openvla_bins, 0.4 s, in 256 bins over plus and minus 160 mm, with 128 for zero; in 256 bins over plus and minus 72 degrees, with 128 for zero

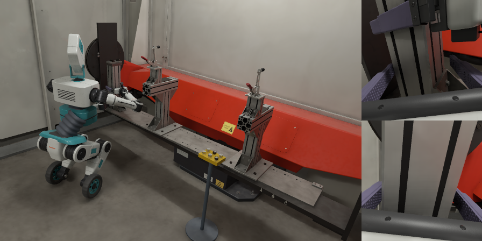R -666 -337 2664, -64 -35 68, 76 -21 61, 128. L -653 -228 2649, 20 -40 89, 98 15 -15, 128. Base. Camera 1043, 7 -91 -41

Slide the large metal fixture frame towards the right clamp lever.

132 127 132 127 128 128 255 132 127 132 128 129 128 255 128 128 128
